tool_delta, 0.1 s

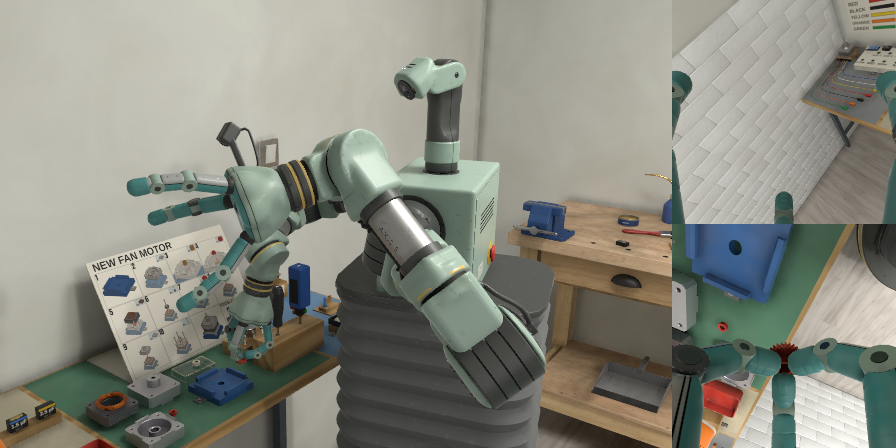R -201 670 1281, -25 96 -9, 68 11 -73, 7, tips 0 -11 131, 11 6 132, -10 5 131. L -198 228 731, -91 29 -29, -30 0 95, 142, tips 0 82 147, 71 -41 147, -71 -41 147. Base. Camera 793, 0 28 96, 100 0 0

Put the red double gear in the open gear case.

R528514438508483498493t500508495i489493492m510495492 L500499500t500500500 B500500500
